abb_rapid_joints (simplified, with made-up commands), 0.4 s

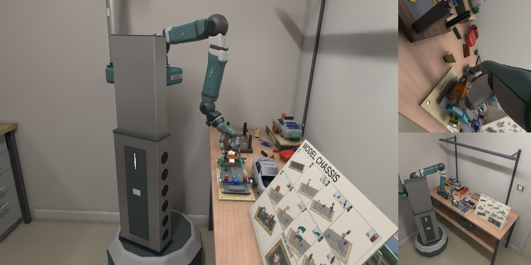R joints 97 69 122 -56 -41, -8 -434 59, -43 -19 -88, 41 -91 0, 25, tips 15 19 124, 26 74 126, 6 45 63. Torso joints 835. Base. Camera -1115 -800 539, 86 41 -32, 44 -90 3
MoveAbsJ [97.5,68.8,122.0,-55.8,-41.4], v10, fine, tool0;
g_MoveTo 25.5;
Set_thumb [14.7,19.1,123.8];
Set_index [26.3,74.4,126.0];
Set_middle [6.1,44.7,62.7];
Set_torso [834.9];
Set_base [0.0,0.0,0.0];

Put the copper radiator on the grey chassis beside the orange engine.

MoveAbsJ [97.4,70.5,120.6,-55.8,-41.7], v30, fine, tool0;
g_MoveTo 11.2;
Set_thumb [21.6,55.3,111.6];
Set_index [20.4,37.8,111.9];
